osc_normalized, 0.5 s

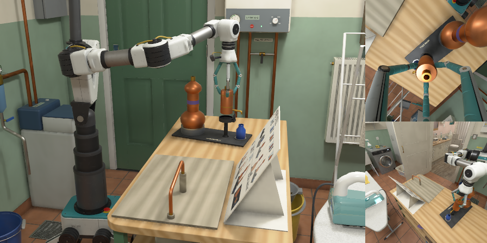R 701 -63 1046, 0 2 -100, 0 100 2, 52, tips 0 -32 198, 28 16 199, -28 16 199. Base. Camera 624 -1845 1522, -7 94 -33, 100 7 -1

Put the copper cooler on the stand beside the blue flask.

[-0.005, 0.005, -0.135, -0.011, -0.007, 0.000, 0.58, 0.000, 0.000, 0.000, -0.003, -0.009, 0.000, 0.000, 0.000, 0.000, 0.000, 0.000, 0.000]
